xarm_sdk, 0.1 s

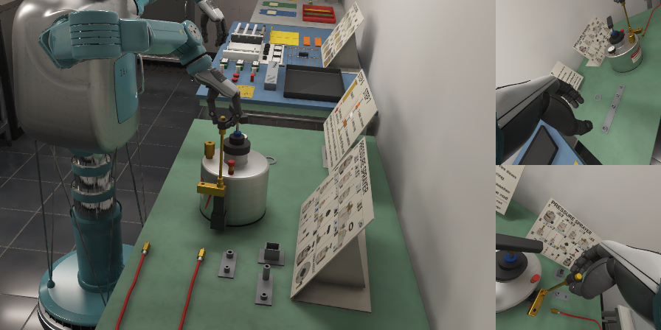R 456 -243 343, 0 0 -100, 96 -28 0, 18, tips 10 29 123, 24 61 124, 7 64 125. L 336 337 384, 0 0 -100, -87 50 0, 39, tips 15 -20 124, 23 -74 126, 6 -74 125. Base. Camera 598 -1424 868, -5 88 -48, 99 10 6
right.set_servo_cartesian([455.9, -242.5, 343.2, 179.8, 0.0, 73.6])
right.set_gripper_position(162)
right.move_thumb(9.8, 29.4, 123.4)
right.move_index(24.3, 60.9, 124.3)
right.move_middle(6.7, 64.5, 125.4)
left.set_servo_cartesian([335.6, 336.9, 384.2, 180.0, -0.1, -120.0])
left.set_gripper_position(347)
left.move_thumb(15.4, -20.0, 124.4)
left.move_index(23.3, -74.0, 125.5)
left.move_middle(6.4, -74.3, 125.3)
base.move(0.0, 0.0, 0.0)

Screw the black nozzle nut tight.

right.set_servo_cartesian([455.7, -243.0, 343.1, 179.8, -0.1, 73.2])
right.set_gripper_position(176)
right.move_thumb(10.0, 28.6, 123.5)
right.move_index(24.3, 61.6, 124.2)
right.move_middle(6.9, 65.0, 125.5)
left.set_servo_cartesian([335.2, 337.0, 384.3, 180.0, 0.0, -120.0])
left.set_gripper_position(350)
left.move_thumb(15.3, -20.1, 124.4)
left.move_index(23.3, -74.1, 125.5)
left.move_middle(6.4, -74.4, 125.3)
base.move(0.2, -0.1, 0.0)
